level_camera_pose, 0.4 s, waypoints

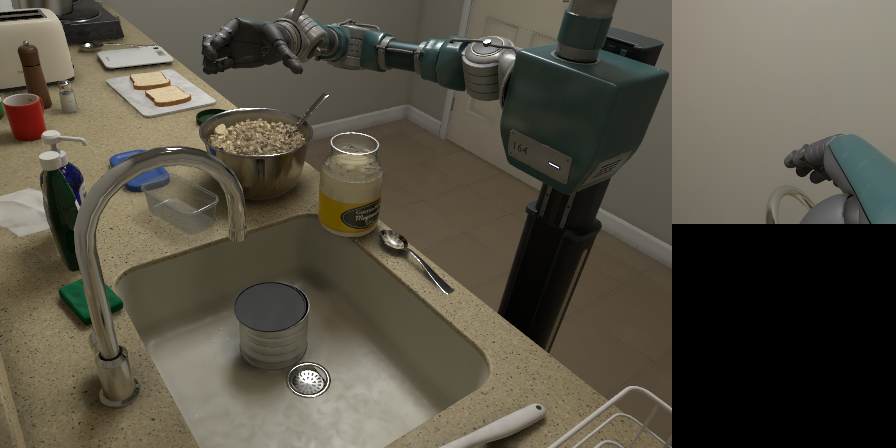R -95 253 772, 22 8 -97, -93 -27 -23, 96, tips 15 -12 123, 21 106 124, 4 106 125, -13 107 122, -28 104 102. Camera 824, 4 56 82, 100 -7 0
R476563443522508403407473477096t500500500i500500500m500500500r500500500l500500500

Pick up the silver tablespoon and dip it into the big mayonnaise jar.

R477563443524507403407475475096
